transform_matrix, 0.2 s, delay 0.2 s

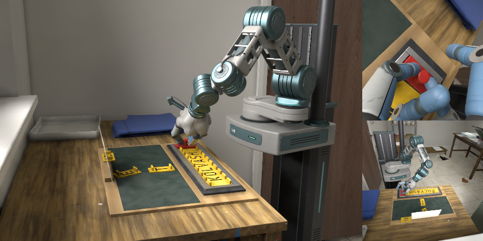R 403 33 44, -14 -64 -75, -97 23 -1, 16, tips 0 -18 160, 62 0 158, 0 18 160, 24 0 98. Camera 1049 1141 425, -48 -85 -24, -87 49 1
matrix: -0.176 -0.974 -0.143 0.403 -0.731 0.227 -0.644 0.033 0.659 -0.009 -0.752 0.044; gripper: 0.016; thumb: 0.000 -0.018 0.160; index: 0.062 0.000 0.158; middle: 0.000 0.018 0.160; ring: 0.024 0.000 0.098

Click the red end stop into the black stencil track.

matrix: -0.171 -0.974 -0.145 0.402 -0.737 0.225 -0.638 0.033 0.654 -0.002 -0.757 0.045; gripper: 0.004; thumb: 0.000 -0.014 0.153; middle: 0.000 0.021 0.158; ring: 0.023 0.000 0.098
